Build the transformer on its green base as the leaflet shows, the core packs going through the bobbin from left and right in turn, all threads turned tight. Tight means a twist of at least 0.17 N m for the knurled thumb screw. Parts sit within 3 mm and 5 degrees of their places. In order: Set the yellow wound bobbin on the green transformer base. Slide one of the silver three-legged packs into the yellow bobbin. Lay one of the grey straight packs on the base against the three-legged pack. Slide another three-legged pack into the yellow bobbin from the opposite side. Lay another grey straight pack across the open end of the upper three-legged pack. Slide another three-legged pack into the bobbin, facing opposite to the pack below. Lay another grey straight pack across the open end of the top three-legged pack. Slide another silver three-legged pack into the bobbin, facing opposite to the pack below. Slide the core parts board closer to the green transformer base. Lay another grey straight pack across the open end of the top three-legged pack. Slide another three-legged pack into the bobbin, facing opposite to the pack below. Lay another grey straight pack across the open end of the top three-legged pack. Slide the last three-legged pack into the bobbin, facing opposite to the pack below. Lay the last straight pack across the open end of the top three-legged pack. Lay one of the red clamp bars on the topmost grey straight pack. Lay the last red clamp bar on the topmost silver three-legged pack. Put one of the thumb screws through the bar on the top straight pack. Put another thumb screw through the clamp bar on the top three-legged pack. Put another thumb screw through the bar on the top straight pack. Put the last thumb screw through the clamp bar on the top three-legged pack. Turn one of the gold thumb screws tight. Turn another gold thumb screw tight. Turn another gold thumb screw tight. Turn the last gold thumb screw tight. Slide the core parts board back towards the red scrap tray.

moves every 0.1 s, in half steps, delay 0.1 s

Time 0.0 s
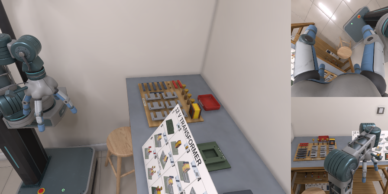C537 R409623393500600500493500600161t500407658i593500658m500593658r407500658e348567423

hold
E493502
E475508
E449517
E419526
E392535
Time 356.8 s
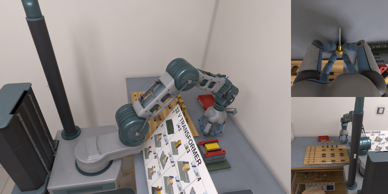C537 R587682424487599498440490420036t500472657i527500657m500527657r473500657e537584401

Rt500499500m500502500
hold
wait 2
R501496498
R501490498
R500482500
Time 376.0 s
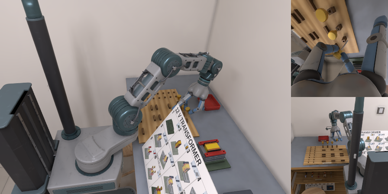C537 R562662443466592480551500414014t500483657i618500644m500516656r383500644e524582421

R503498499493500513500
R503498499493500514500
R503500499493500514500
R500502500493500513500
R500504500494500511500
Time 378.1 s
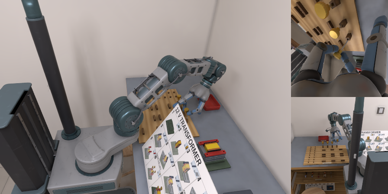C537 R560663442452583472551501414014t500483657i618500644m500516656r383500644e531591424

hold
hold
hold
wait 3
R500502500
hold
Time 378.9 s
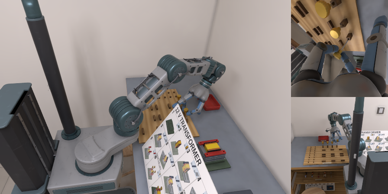C537 R560663442452583472551501414014t500483657i618500644m500516656r383500644e531590424

R500504500
R501504498
R501506498t500502500
R500504500
R500504500
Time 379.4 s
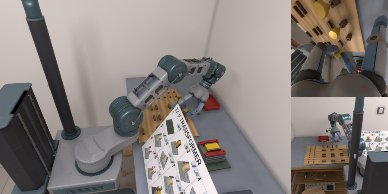C537 R560664442452583472551501414014t500483657i618500644m500516656r383500644e531591424

hold
R500502500
hold
hold
hold
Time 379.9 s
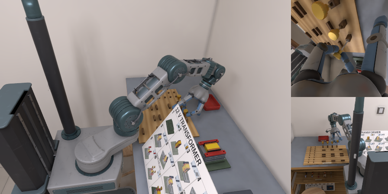C537 R560665442452583472551501414013t500484657i618500644m500516656r383500644e531591425

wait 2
R502498501
R504498501
R506500502
R506500502
R506500502
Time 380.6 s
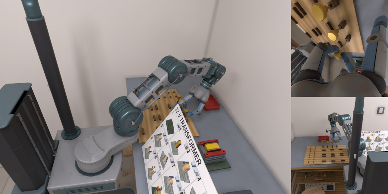C537 R561665442452583472551501414013t500484657i618500644m500516656r383500644e531592425

R506500502t500501499
R506500502
R506500502
R506502502
R504502501
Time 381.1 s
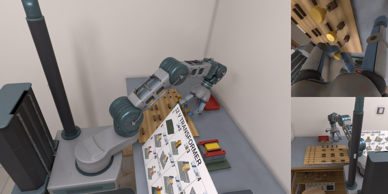C537 R562665443452583472551501414013t500485656i618500644m500516656r383500644e533594425

R504502501
R504500501
R504500501
hold
Rm500498500
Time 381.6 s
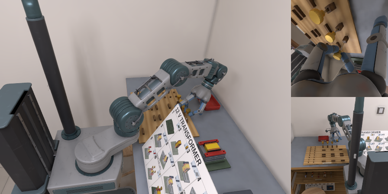C537 R563665443452583472551501414013t500485656i618500644m500516656r383500644e534595425

hold
hold
hold
R500500500501498498500
R500500500501496496500t500501500
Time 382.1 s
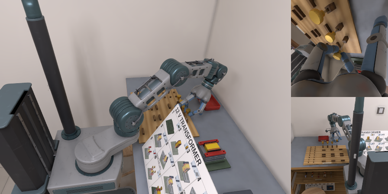C537 R563665443452583472552501414012t500485656i618500644m500516657r383500644e534595425

R498502499502494494500
R498502499504492495500
R498502499504490495500m500498499
R500502500505490493500
R500504500505490493500
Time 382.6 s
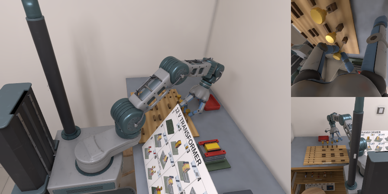C537 R563666443459586471558500418012t500485657i618500644m500516657r383500644e533592423

R498502499505490493500
R498502499504490495500
R501502498506490496500
R501502498506488496500
R500502500506488494500t500501500
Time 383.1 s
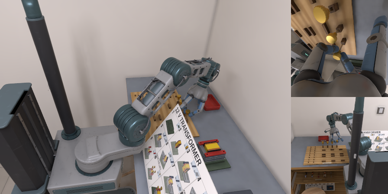C537 R563667443466589471565500424011t500485657i618500644m500515656r383500644e533590417

R500502500506488494500
R498504499506488496500
R498504499504488495500
R498502499506490496500
R501502498508490494500
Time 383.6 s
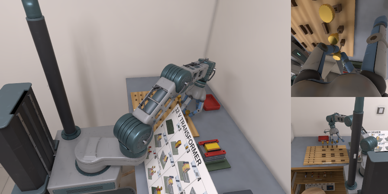C537 R563668443475593472574500433011t500485657i618500644m500515656r383500644e533594408

R500504500508490494500
R499504497506490496500t500502499
R498504499506490496500
R500504500506490494500
R498504499508490494500
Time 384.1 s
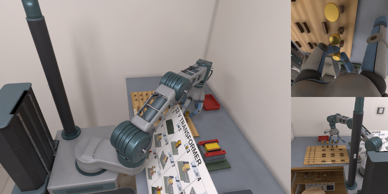C537 R563669444482595475580500439009t500487656i618500644m500515656r383500644e532598404

R499504497508492496500
R498504499505492498500
R500502500503496497500
R501500498503498499500
hold
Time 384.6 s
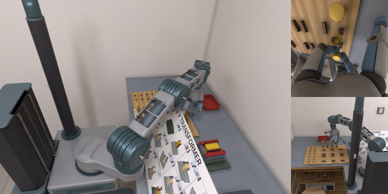C537 R563669444487597479583499444009t500487656i618500644m500515656r383500644e531603400

R500500500
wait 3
Rt500497500i501500499m500502500r498500498
Rt500490501i504500496m500508501r495500496
Rt500487501i505500495m500512501r495500495
Rt500489501i505500495m500511501r495500495
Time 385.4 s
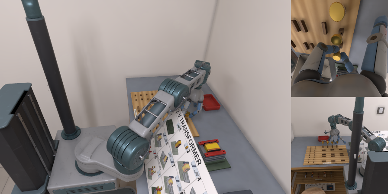C537 R563669444486597479583500445014t500484656i619500643m500516656r382500643e531603399

Rr496500496
Ri502500498
hold
hold
hold
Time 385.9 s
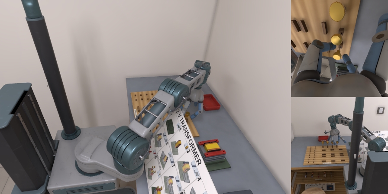C537 R563669444486597479583500445036t500473657i624500638m500527657r376500638e531603399

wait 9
R500492500t500488500m500512500
R502482501
R501466503
R501450504t500496500
R499446504e499452508
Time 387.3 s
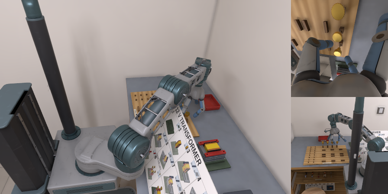C537 R563664444486597479583500445058t500461657i624500638m500538657r376500638e530600400

R497450508
R496460518
R494470530
R494480528
R498488518
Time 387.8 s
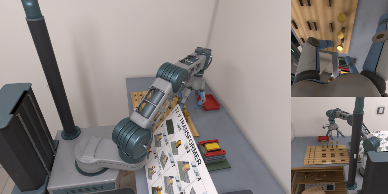C537 R562654449486597480583500445060t500461657i624500638m500539657r376500638e529589404

R500494506
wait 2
Rm500501500
Rt500492503i496500504m500508503r504500504
Rt500475505i486500511m500525505r514500511
Rt500457503i476500517m500542503r524500517
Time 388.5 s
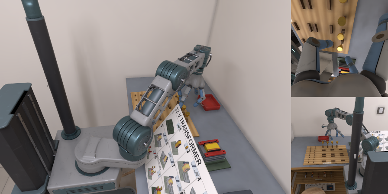C537 R562653450486597479583500445062t500459658i624500638m500541658r376500638e528588406

Rt500457498i474500516m500545498r527500516
Rt500469495i480500511m500534495
Ri489500505r511500505
hold
hold
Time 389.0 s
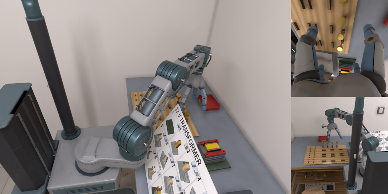C537 R562653450486597479583500445161t500408658i595500657m500591658r405500657e528588406

R500498500t500505500i493500500m500494500r507500501
R500496500t500512500i488500500m500488500r513500500
R500494500i488500500m500488500r512500500
R500494500t500510500i489500500m500489500r511500500
R500490500t500510500i489500500m500489500r511500500
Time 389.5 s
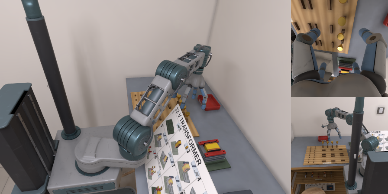C537 R562652450486597479583500445145t500418658i582500658m500582658r418500658e528587406

R500488500t500511500i489500500m500489500r511500500
R500484500t500510500i489500500m500489500r511500500
R500480500t500510500i489500500m500489500r511500500
R500474500t500510500i489500500m500489500r511500500
R498472499t500510500i489500500m500489500r511500500
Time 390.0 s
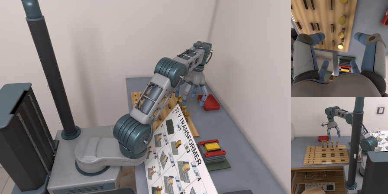C537 R562647450486597479583500445111t500435658i565500658m500565658r435500658e527584407

R500472500t500511500i489500500m500489500r511500500
R500476500t500511500i489500500m500489500r511500500
R501480498501502498500t500512500i488500500m500488500r512500500
R499484497501502496500t500512500i488500500m500488500r512500500
R500490494503504497500t500513500i488500500m500488500r512500500
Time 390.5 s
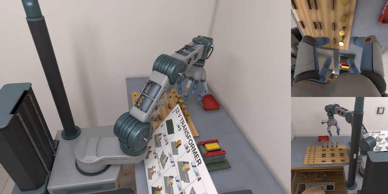C537 R562641450487597480583500444081t500450658i551500658m500550658r449500658e525582407

R500498494504508495500t500513499i487500499m500487499r513500499
R501504492505510493500t500514499i487500499m500487499r513500499
R500506489506510494500t500506500i487500500m500488500r513500500
R500510487509512493500t500505500i495500500m500495500r505500500
R498514487509514493500t500503500i495500500m500495500r505500500
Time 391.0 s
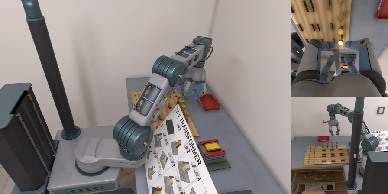C537 R562642448491598485578498438047t500467658i533500657m500533658r467500657e525581402

R499518485509514493500t500505498i495500498m500495498r505500498
R501522485511514493500t500511496i484500494m500484494r516500494
R500526487511514493500t500504499i494500498m500494498r506500498
R500528487508512494500t500508497i487500495m500487495r513500495
R499528491506510496500t500494502i507500503m500508503r493500503
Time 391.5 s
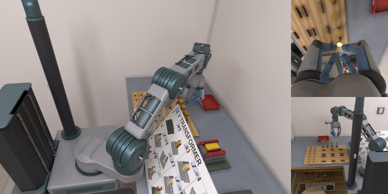C537 R562647445497600494570498428027t500476655i522500654m500522654r478500654e524587392

R498528493506508496500t500494502
R498526493506506496500t500493503i510500504m500510504
R500524494505504498500r495500502
R499524496503504499500
R499522497
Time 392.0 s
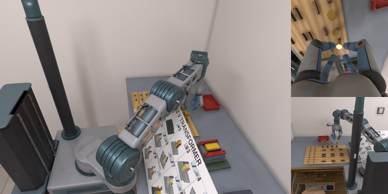C537 R562654443500600499565499424040t500470657i529500657m500529657r471500657e522597387

R501518498502502501500
R501514498
R500512500
R500510500501500498500
R500506500
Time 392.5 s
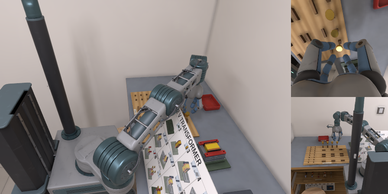C537 R562658443500600500564500423040t500470657i529500657m500529657r471500657e522601386

R501504498
R500504500
R500504500
R500502500
R500502500
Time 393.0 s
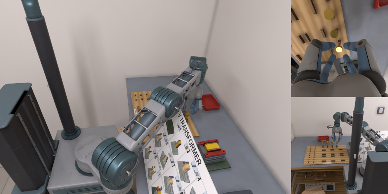C537 R562659443501600500564500423040t500470657i529500657m500529657r471500657e522604386

hold
hold
R500500500
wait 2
R501510498
R499520496499502502500
R499526497
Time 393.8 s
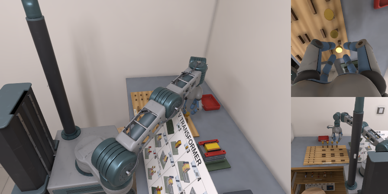C537 R562660443501600500564500423040t500470657i529500657m500529657r471500657e522605385

R500522500
R500516500
R500510500
R500506500
R500502500
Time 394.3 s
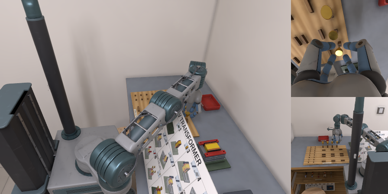C537 R562665442500600500563500423040t500470657i529500657m500529657r471500657e522609385

hold
hold
Rt500512500i489500500m500489500r511500500
Rr512500500
Rt500512500i488500500m500488500r512500500
Rt500502499i498500499m500498499r502500499
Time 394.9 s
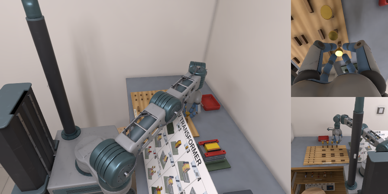C537 R562666442500600500563500423026t500478658i523500658m500523658r477500658e522609385

Rt500503498i495500497m500494497r505500497
Rt500506496i492500495m500491495r508500495
Rt500506497
hold
Ri493500497
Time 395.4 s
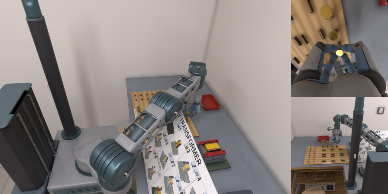C537 R562666442500600500563500423020t500481657i520500657m500520657r480500657e522609385

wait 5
R500498500
R500494500
R500486500
R500476500
R500470500
R500466500
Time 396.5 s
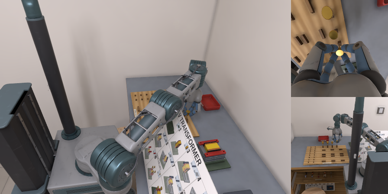C537 R562662443500600500563500423020t500481657i520500657m500520657r480500657e522605385

R500468500
R498476499
R498486499
hold
hold
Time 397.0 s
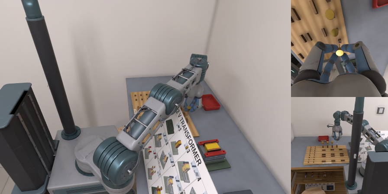C537 R562656442500600500563500423020t500481657i520500657m500520657r480500657e522600385

hold
R503498499
R510496495500504500500
R522490485500512500500
R537484473502520501500
R552480461502528501500
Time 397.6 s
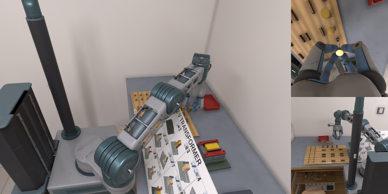C537 R565655440500600500559500419020t500481657i520500657m500520657r480500657e523599385

R563474448501536503500
R567470437501544503500
R569468425502550501500
R568468416500552500500
R562468409500554500500e509458467
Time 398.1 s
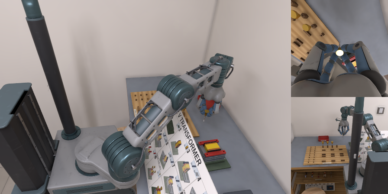C537 R582648424498600502525502403020t500481657i520500657m500520657r480500657e528587378

R552470406498556499500e495454471
R539470401498556499500e491456471
R528474402498554499500e486462474
R518480407498552499500e479464480
R506482417496546499500e476470485
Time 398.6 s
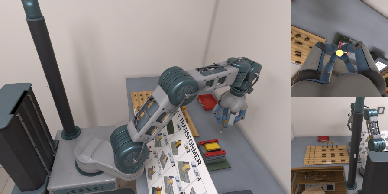C537 R593641399499600502475502403020t500481657i520500657m500520657r480500657e528576370

R497486429496540499500e474474491
R493490442496532499500e477480494
R494494458496524499500e482486498
R495496473498516499500e489492500
R496498488t500504498m500491495r507500497
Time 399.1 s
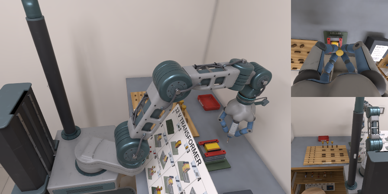C537 R592638383500600501446501416020t500481657i520500657m500520657r480500657e522569366

hold
R500500500497500501500
R500500500
hold
R500500500
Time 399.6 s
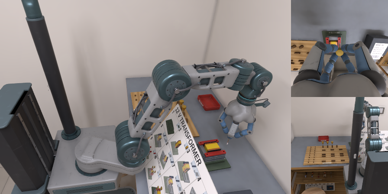C537 R592638382500600500445499417021t500481657i520500657m500520656r480500657e522569367

R500512500
R500524500
R498528499
R499526497501500498500
R500520500
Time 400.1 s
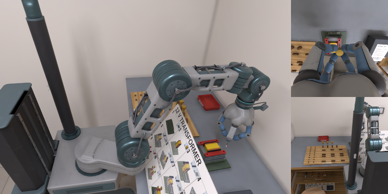C537 R592643382500600500445499417021t500481657i520500657m500520656r480500657e522569367

R500512500
R500506500
hold
hold
R500500500
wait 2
R500502500502500501500
